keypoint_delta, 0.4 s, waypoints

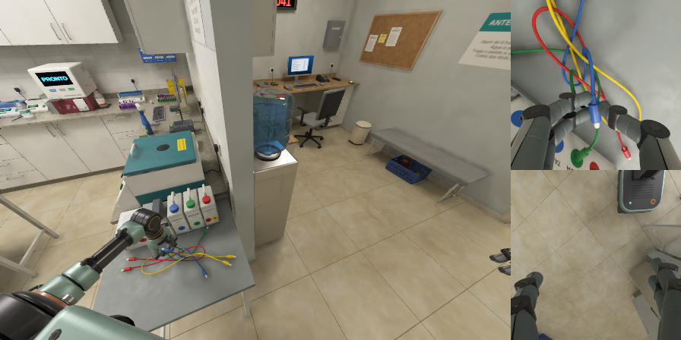R 560 353 119, 0 100 0, -97 0 26, 126, tips 0 -75 146, 12 74 147, -12 74 147. L -382 745 343, -2 100 1, -43 0 -90, 6, tips 0 11 143, 12 -13 144, -12 -12 146. Base. Head 15 40. Camera 1655, 0 64 77, 100 0 0

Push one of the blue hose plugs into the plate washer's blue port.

R500501500501499500501499500 L464506533498499518511499490t500467477i500525487m500530483 B500500500 E496501
